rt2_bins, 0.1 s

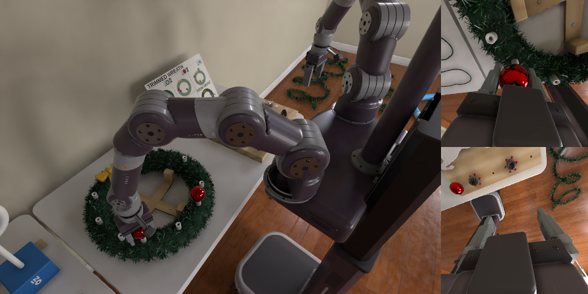R 316 -439 1066, 0 0 -100, 0 -100 0, 94. L 374 471 873, -1 -1 -100, -20 -98 1, 56. Base. Camera -81 602 1652, 48 -53 -70, -74 -67 0

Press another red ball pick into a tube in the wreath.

0 128 128 128 128 128 128 0 128 128 125 128 128 128 130 128 128 128
